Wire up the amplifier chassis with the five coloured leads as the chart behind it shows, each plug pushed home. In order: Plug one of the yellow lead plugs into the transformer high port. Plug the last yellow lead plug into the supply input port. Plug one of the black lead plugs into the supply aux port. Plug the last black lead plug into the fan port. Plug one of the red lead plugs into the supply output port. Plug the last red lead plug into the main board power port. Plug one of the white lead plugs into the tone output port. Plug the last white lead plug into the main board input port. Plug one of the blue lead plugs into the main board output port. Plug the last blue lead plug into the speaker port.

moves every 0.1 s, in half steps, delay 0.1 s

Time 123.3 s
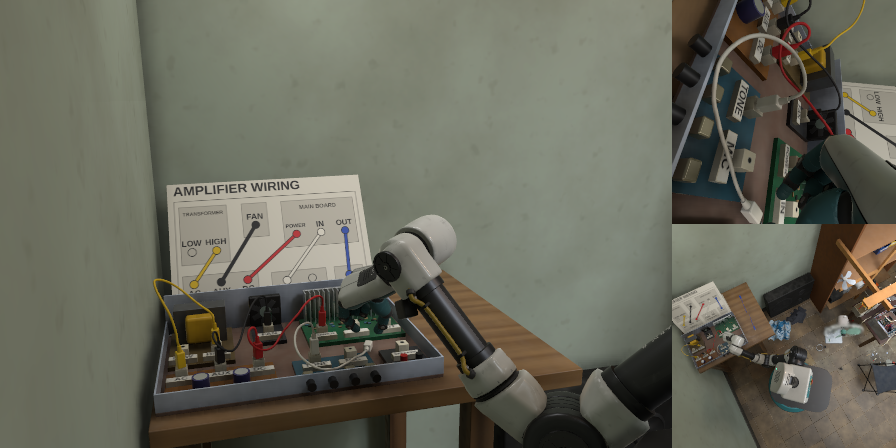C512 R512593474512585551402500522012t515528624i516566625m507543574r490540566l479539560e571603405

R500526500508496498500
R500526500
R500520500
R500514500502500499500
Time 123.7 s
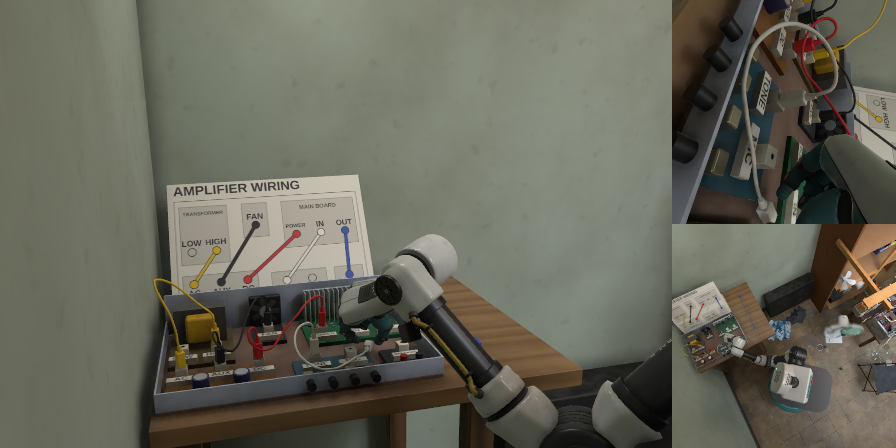C512 R512599475511582556402500519012t515528624i516566625m507543574r490540566l479539560e574606402

hold
hold
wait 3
Rt500504500i500496500
hold
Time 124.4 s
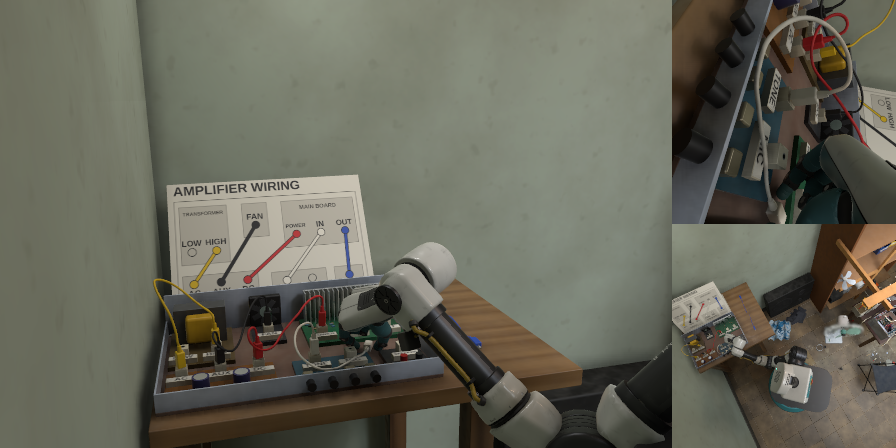C512 R512601475512581557402500519012t515528624i516566625m507543574r490540566l479539560e575606402

Ri500496500
Rt500503500i500495500
Rt500503500
Ri500495500
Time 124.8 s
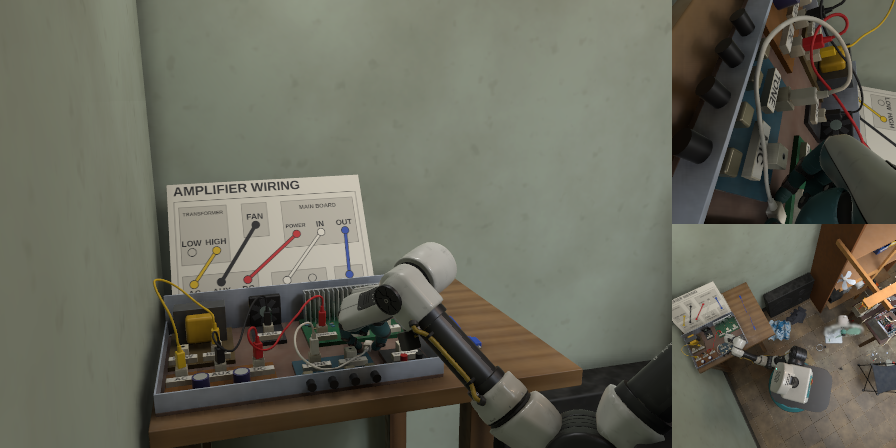C512 R512601475512581557402500519005t515532624i516561625m507543574r490540566l479539560e575606402

Rt500504500i501495500
Rt500504499i501494498
Rt501514495i502486494m500500498r500500497l500500498
Rt502523491i504478490m500500497l501500497
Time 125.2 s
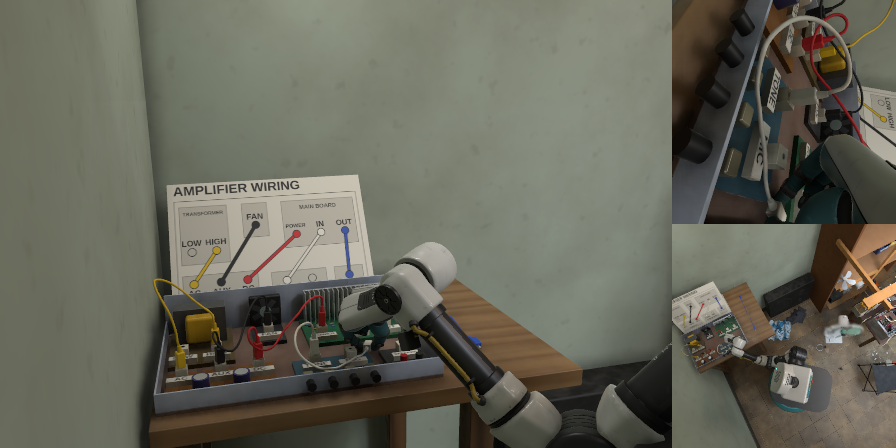C512 R512601475512581557402500519002t515533625i516558626m507543574r490540566l479539560e575606402

Rt502524490i504478490
Rt503524490i505477489m500500497r500500497l501501497
Rm500500497
Rm500500497r500500497l500500498
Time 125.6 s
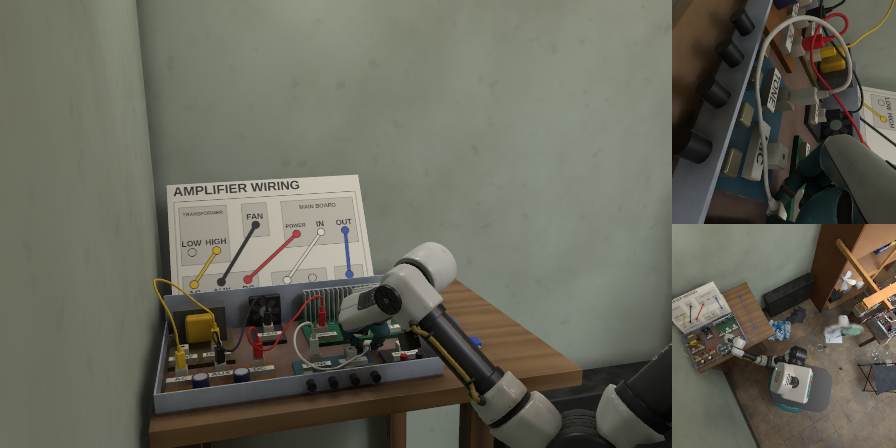C512 R512601475512581557402500519000t515535624i517557625m507543571r490540563l479539557e575606402

Rm500500497r500500497l500500498
R501494498
R501480498m500500497r500501497l500501498
R499464498499502502500
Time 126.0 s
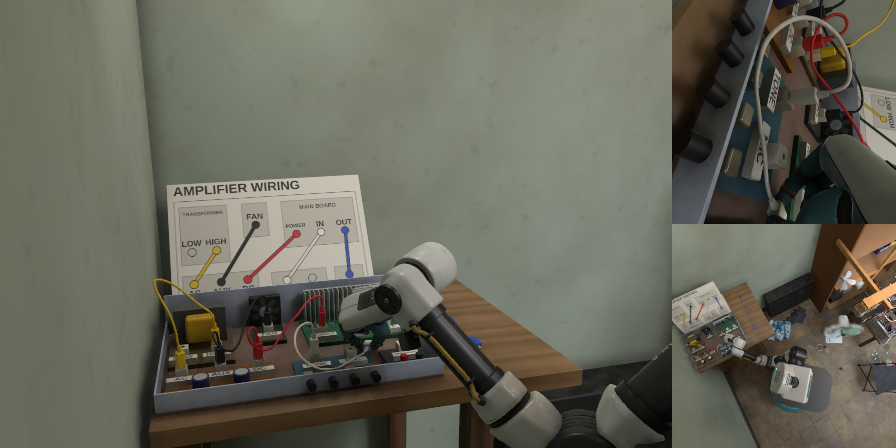C512 R512601475512581557402501519000t515535624i516557625m507544567r491540559l479540554e575606402

R499450502491510511500m500500497l500501498
R500446506481520522500m500501498r499501498
R501448512475528530500
R500456515472530533500
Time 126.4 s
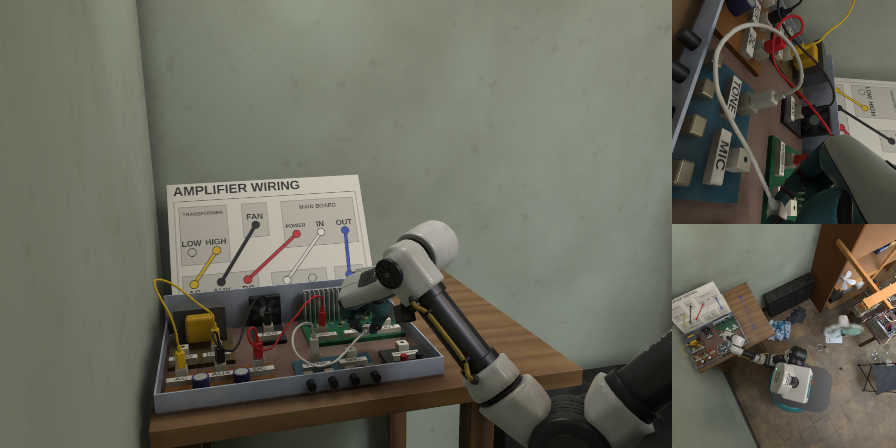C512 R511592476508587549404493528000t515535624i516557625m507544564r490542557l478541552e572603405

R499462517470532533500
R499462519471532535500
R499466519471532535500
R501468518471532535500
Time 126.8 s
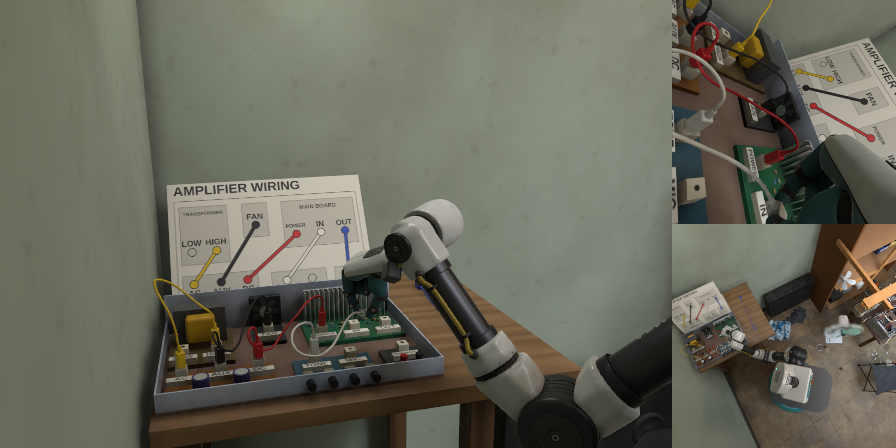C512 R511586479496595531416480550001t515535624i516557625m507545563r490542556l478541551e571601414

R500472521469534536500
R498474523471534535500
R498476523470532533500
R500478521471532535500
